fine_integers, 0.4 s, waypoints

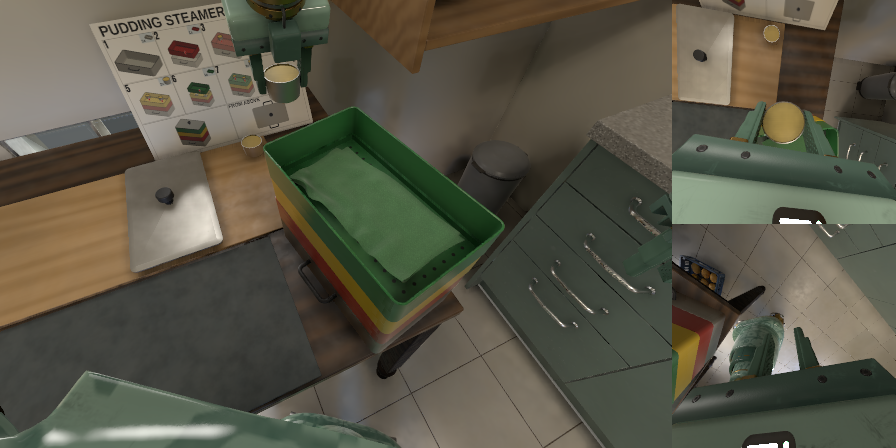R 397 -320 985, -1 0 -100, -1 -100 0, 28. L 554 180 1071, 29 18 -94, 51 -86 -1, 50. Base. Head 12 55. Camera 159 15 1307, 56 12 -82, 21 -98 0
39689,-32022,98489,-31396,182,132,2849,55378,17962,107075,-28921,-7922,-5069,4975,0,0,0,2115,9589

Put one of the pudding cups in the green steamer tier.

39686,-32016,98501,-31393,183,126,2849,46302,5090,107076,-29481,-6377,-5193,4053,-1,5,0,2145,9578
